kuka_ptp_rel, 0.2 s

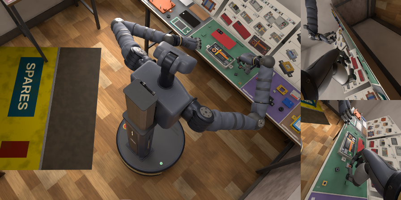R joints 63 39 -42 94 86 -87 -34, 559 -158 873, 9 -2 -100, 22 98 0, 5, tips 18 32 107, 18 60 108, 7 44 66, -10 42 59, -22 41 54. L joints 47 66 -64 135 9 -35 -18, 522 153 850, 95 7 -31, -6 100 4, 8, tips 18 -30 106, 18 -64 107, 6 -43 74, -10 -40 66, -21 -39 59. Torso joints 525. Base. Camera -410 -322 2164, 30 27 -92, 72 -69 4

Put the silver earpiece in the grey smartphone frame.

R: PTP_REL {A1 0.27, A2 -0.11, A3 0.22, A4 -0.07, A5 0.12, A6 -0.07, A7 1.31}
R: GRIP(2.2)
L: PTP_REL {A1 3.80, A2 -0.18, A3 -0.96, A4 0.08, A5 7.01, A6 -2.40, A7 -0.97}
